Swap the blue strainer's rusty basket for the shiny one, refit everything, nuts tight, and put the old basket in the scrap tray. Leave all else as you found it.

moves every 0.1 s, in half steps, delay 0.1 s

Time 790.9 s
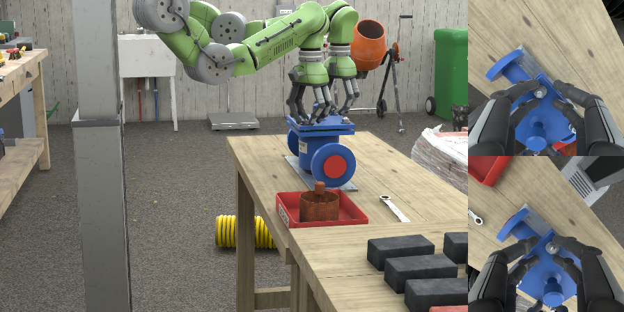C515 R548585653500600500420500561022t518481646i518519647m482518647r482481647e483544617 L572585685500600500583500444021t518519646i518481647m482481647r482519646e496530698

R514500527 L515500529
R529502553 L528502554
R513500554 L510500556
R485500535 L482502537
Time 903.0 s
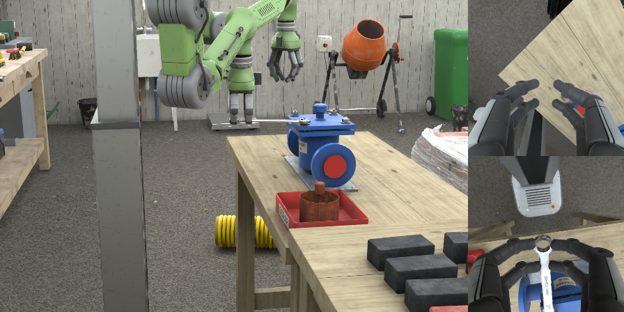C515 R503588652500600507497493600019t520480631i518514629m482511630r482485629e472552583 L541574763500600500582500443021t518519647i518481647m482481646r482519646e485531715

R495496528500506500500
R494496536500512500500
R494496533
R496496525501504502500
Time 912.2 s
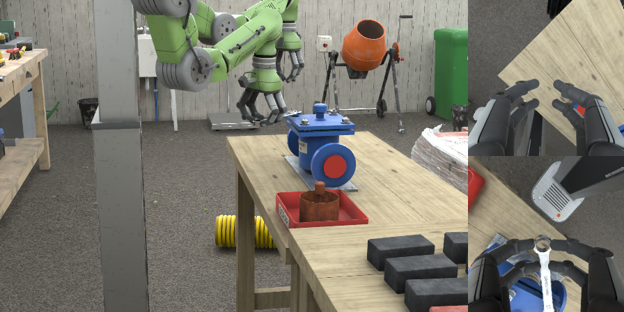C515 R516588649495600505423493564019t519479631i518513629m482510630r482484629e471543589 L542574763500600500582500443021t518519647i518481647m482481646r482519646e485531715

hold
R479498512501504502500
R472500519501508502500
R467500526500512503500
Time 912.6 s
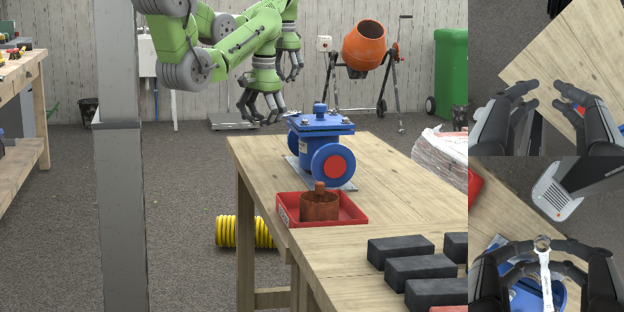C515 R515588650496600505425493566019t518478631i518512629m482510630r482483629e471543589 L541574763500600500582500443021t518519647i518481647m482481646r482519646e485531715

R468498525500510503500
R469498522
hold
hold
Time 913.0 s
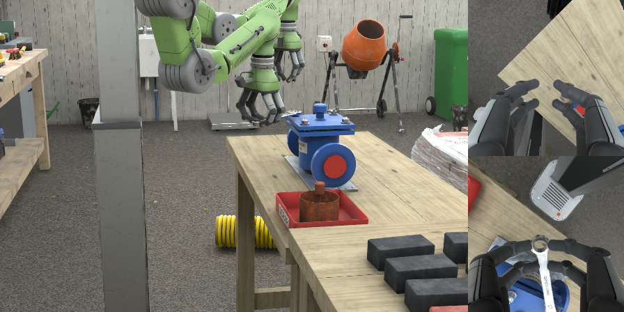C515 R515588650496600505427494568019t518475631i518510628m482509630r482482629e471544589 L542574763500600500582500443021t518519647i518481647m482481646r482519646e485531715

R481498511501496502500
R492498503501488502500
R500498497501486502500
R506498491501486502500
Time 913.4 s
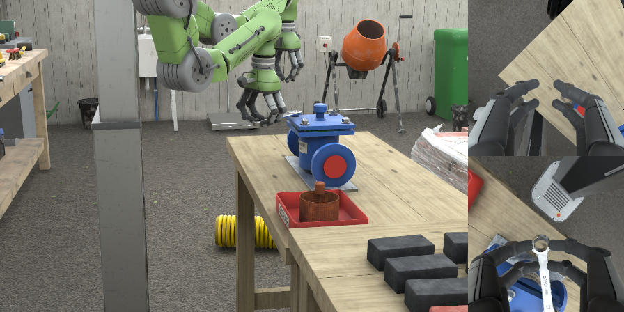C515 R516588649495600505423493563019t518478631i518512629m482509630r482483629e470543589 L541574764500600500582500443021t518519647i518481647m482481646r482519646e485531715

R504498488500490500500 L498500501
R497500485
R492500479
R488498472i500477484
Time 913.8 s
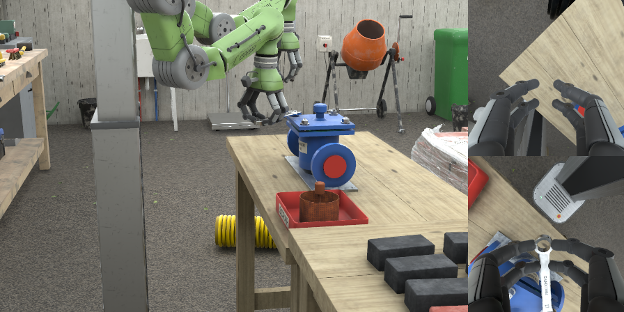C515 R517588648495600505420493560019t518480631i518515629m482511630r482485629e469542589 L541574765500600500582500443021t518519647i518481647m482481646r482519646e485531715

R484496470
R483496473
R491498484
hold
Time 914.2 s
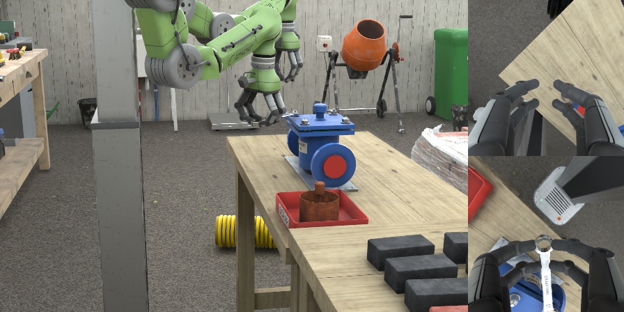C515 R514587642495600505420493560019t518481631i518515629m482512630r482485629e466541586 L540574764500600500582500443021t518519647i518481647m482481646r482519646e485531715

hold
hold
R499498498500500500500
Rt501517490m500477482r500524485
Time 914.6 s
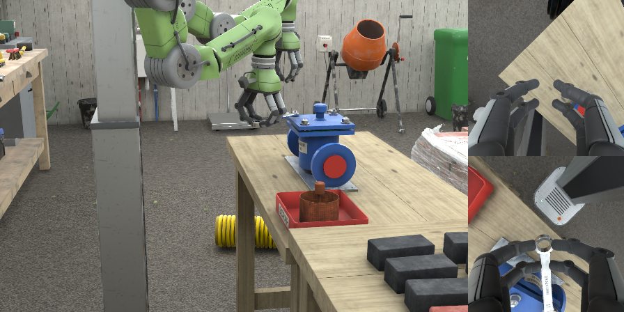C515 R515587643494600504420493560019t518481631i518515629m482512630r482485629e466541586 L541574764500600500582500443021t518519647i518481647m482481646r482519646e485531715

R496488498
R496468498
R503444498500506500500i500476483
R515424497500516500500
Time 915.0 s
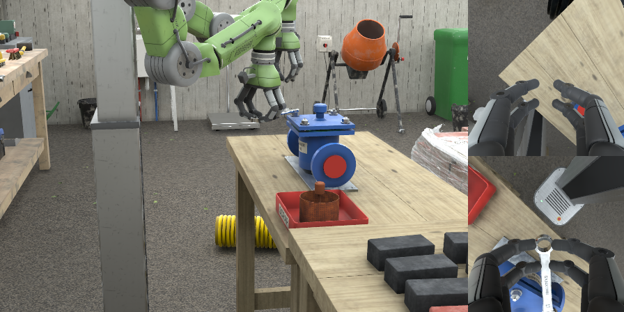C515 R515581642494600504421493561019t519481631i518515629m482512630r482485629e467539587 L541574764500600500582500443021t518519647i518481647m482481646r482519646e485531715

R540430491499538498500
R571458487499570498500
R592484482499590498500
R602494478498598497500
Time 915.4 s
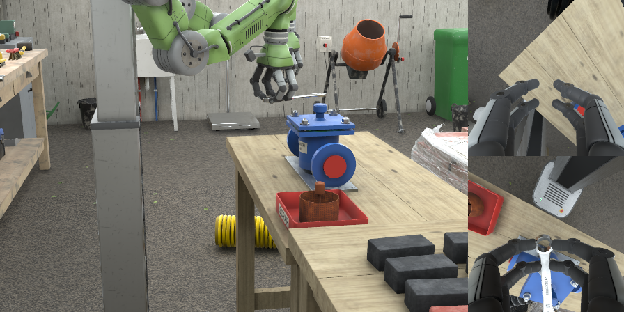C515 R529571640497600505456494589019t519481631i518515629m482512630r482485629e472536595 L541574764500600500582500443021t518519647i518481647m482481646r482519646e485531715

R604498474496598498500
R600498469497596500500
R597498461497594500500
R594498456498590497500
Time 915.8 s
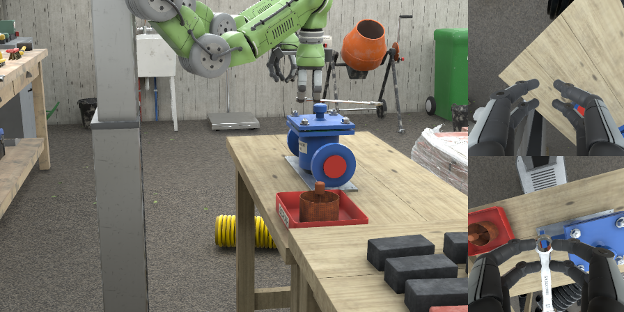C515 R550571634499600504525496597019t519481631i518515629m482512630r482485629e485538603 L541574764500600500582500443021t518519647i518481647m482481646r482519646e485531715

R591498449496586498500
R589498443497582500500
R586500438497578500500
R585504436497576500500
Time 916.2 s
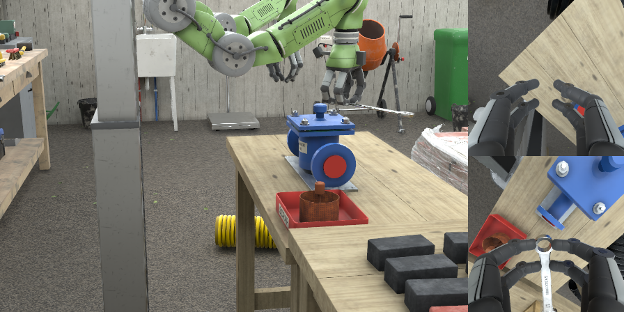C515 R570571623500600502576499565019t519481631i518515629m482512630r482485629e500537605 L541574764500600500582500443021t518519647i518481647m482481646r482519646e485531715

R581518438497574500500
R576534442497570500500
R565556450499558498500i501476482m501477481r501524484
R549576461499544498500
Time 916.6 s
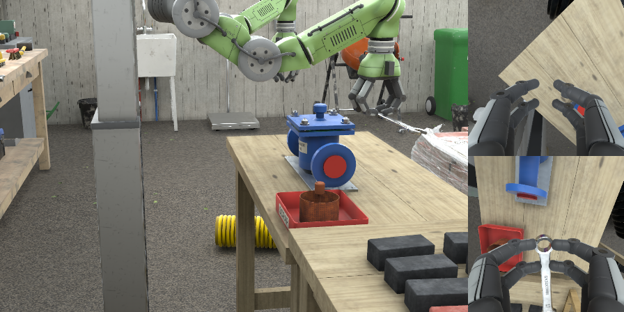C515 R586579610499600501598501520019t519481631i518515629m482512630r482485629e515542603 L541574764500600500582500443021t518519647i518481647m482481646r482519646e485531715

R532592475498530497500
R515600490498516497500
R503604498
R498606501
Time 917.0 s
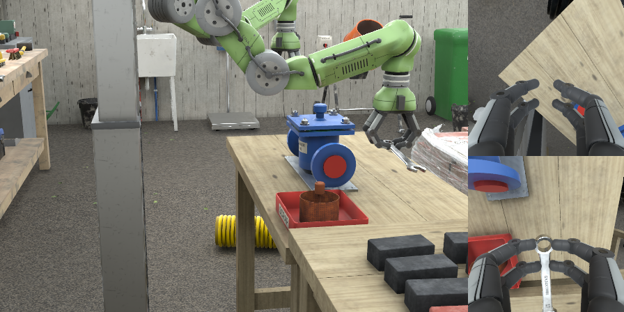C515 R591600607499600500600501505019t519481630i518515629m482512630r482485629e516548602 L541574764500600500582500443021t518519647i518481647m482481646r482519646e485531715

R497606502t499517491i501475482m501477481r501524484
R497604502i501475482m501477481r501524484
R497590502i501475482m501477481r501524484
R497568502500500497500i501475482m501477481r501524485
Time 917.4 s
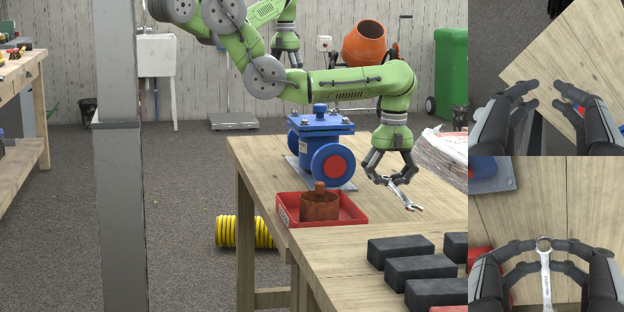C515 R591621607499600500600501505019t518481631i518515629m482512630r482485629e515550602 L541574764500600500582500443021t518519647i518481647m482481646r482519646e485531715

R497548502i501475482m501477481r501524485
R497534502i501475482m501477481r501524485
R497522502t500509496i501486492m501487491r501514493
R496510501t500500499i500499500m500499500r500501500
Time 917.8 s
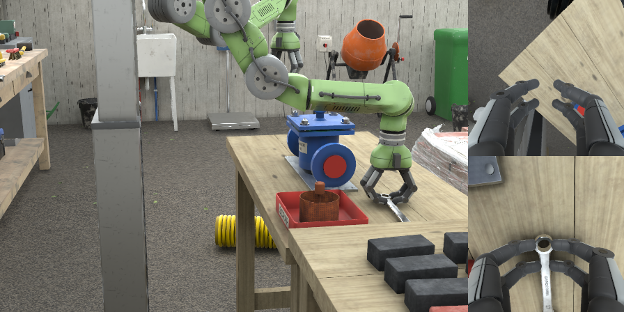C515 R591629607500600500600500505019t518480632i518515629m482512630r482485629e516550603 L541574764500600500582500443021t518519647i518481647m482481646r482519646e485531715

Rt500499499i500501500m500501500r500500501
Rt500499499m500502501r500499500
Rt500499499i500502500m500502501r500498500
Rt500498500i500502500m500503501r500497500
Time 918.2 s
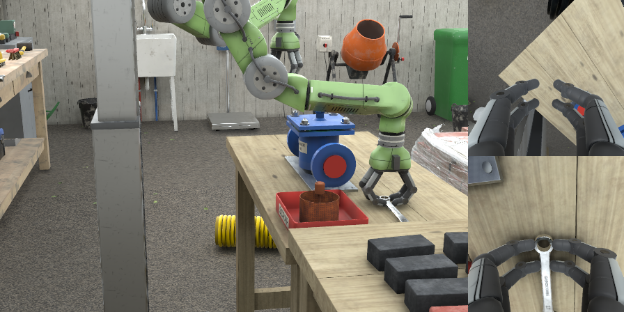C515 R591629607500600500600500505023t518478631i518517630m482513631r482484630e516550603 L541574764500600500582500443021t518519647i518481647m482481646r482519646e485531715

Rt500494499i500507500m500512500r500492500
Rt500495500i500507501m500513500r500493501
Ri500505501m500508500
Rt500501500
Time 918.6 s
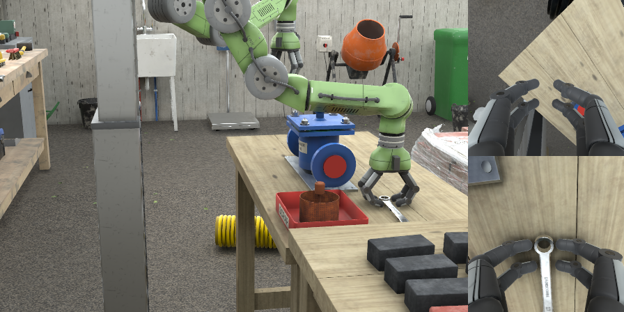C515 R591629607500600500600500505035t518473631i518523630m482524631r482477630e516550603 L541574764500600500582500443021t518519647i518481647m482481646r482519646e485531715

Rt500498500
Rt501500500
Rt500505499i500497499m500496499r500503499
Rt500504500i500501500m500499500r500499500
Ri500501500r500499500
Rr500499500
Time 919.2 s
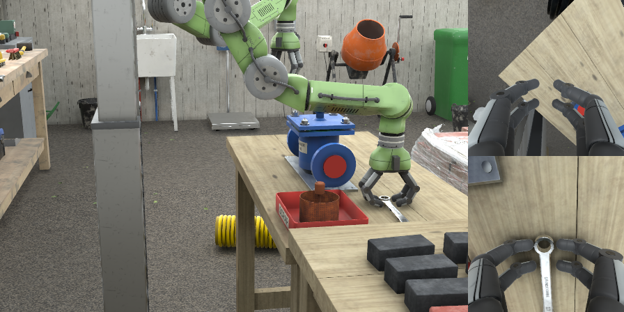C515 R591629607500600500600500505031t518476630i518523630m482523630r482476630e516550603 L541574764500600500582500443021t518519647i518481647m482481646r482519646e485531715

Rm500501500
R500490500
R500472500
R497452500
R494436499
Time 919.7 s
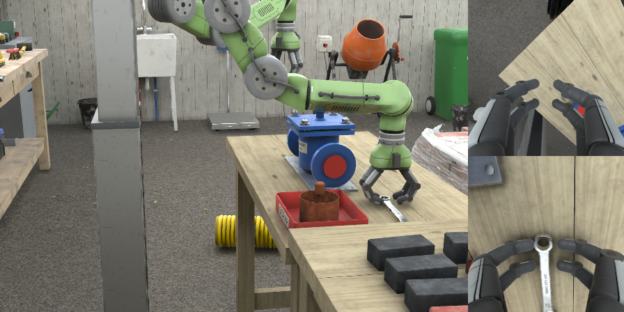C515 R591625607500600500600500505032t518476631i518524630m482524631r482476630e514550602 L541574764500600500582500443021t518519647i518481647m482481646r482519646e485531715

R499420498
R499410498
R500418500
R500438500
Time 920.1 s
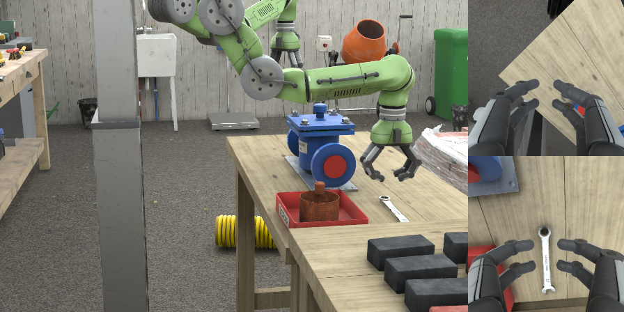C515 R591608607501600500600499505032t518476631i518524630m482524631r482476630e514550602 L541574764500600500582500443021t518519647i518481647m482481646r482519646e485531715

R498462501
R499482498
hold
hold
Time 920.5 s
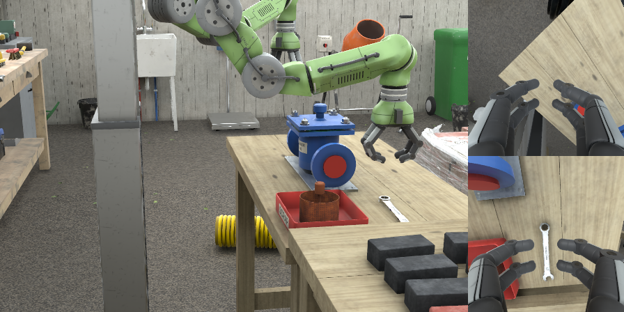C515 R591602607500600500600500505032t518476631i518524630m482524631r482476630e514549602 L541574764500600500582500443021t518519647i518481647m482481646r482519646e485531715

hold
hold
hold
hold
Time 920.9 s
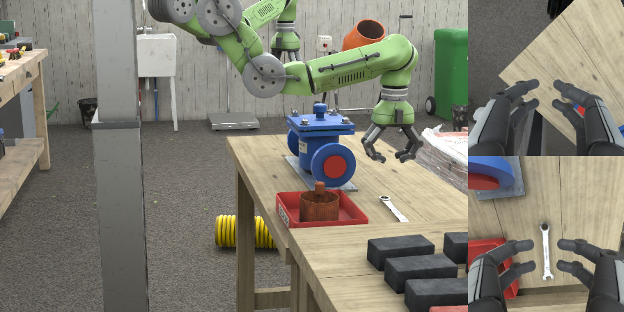C515 R591602607500600500600500505032t518476631i518524630m482524631r482476630e515549602 L541574764500600500582500443021t518519647i518481647m482481646r482519646e485531715

hold
hold
hold
hold
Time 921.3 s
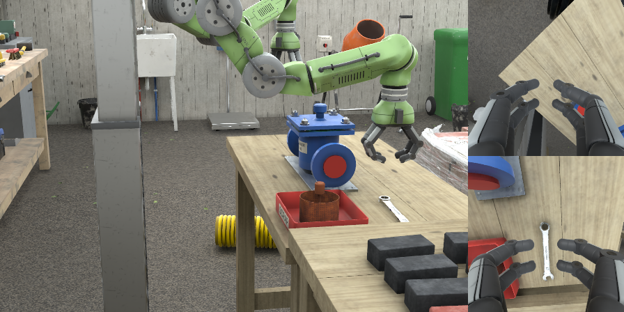C515 R591602607500600500600500505032t518476631i518524630m482524631r482476630e515549602 L541574764500600500582500443021t518519647i518481647m482481646r482519646e485531715

done
